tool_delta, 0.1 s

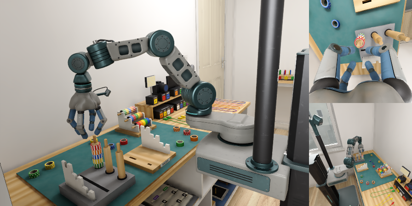R -277 297 767, -7 100 6, -7 5 -100, 47, tips 0 -33 157, 33 0 157, 0 33 157, -33 0 158. Base. Camera 1294, -2 26 97, 100 7 0

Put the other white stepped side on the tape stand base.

R481545510508490491499t500501500i500500500m500500500r500500500 B500500500
